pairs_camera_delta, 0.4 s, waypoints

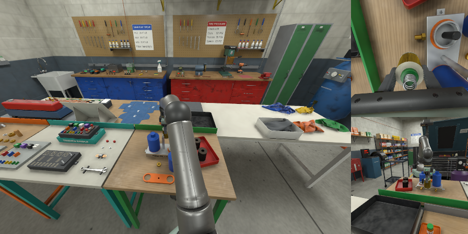R -70 96 888, 0 84 55, -8 55 -83, 53. Base. Camera 695, 0 -84 -55

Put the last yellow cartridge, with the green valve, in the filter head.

position x=+49 y=+0 z=-118 rotation rx=-0.2 ry=+0.0 rz=+0.0 grip=-6 | base forward=+0 left=+0 turn_left=+0.0
